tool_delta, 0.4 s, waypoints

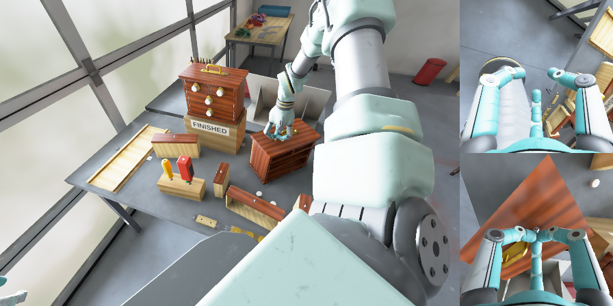R 192 517 567, 0 100 0, -72 0 70, 0, tips 0 -9 132, 7 4 132, -7 4 132. L -450 461 38, -7 95 30, -55 -29 78, 43, tips 0 30 147, 26 -15 147, -26 -15 147. Base. Head -40 47. Camera 1511, 0 73 68, 100 0 0

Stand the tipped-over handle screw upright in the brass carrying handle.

R493502501500500501499t500502499i496498497m503498498 L500500500500500500499t500500500i500500500m500500500 B500500500 E500500
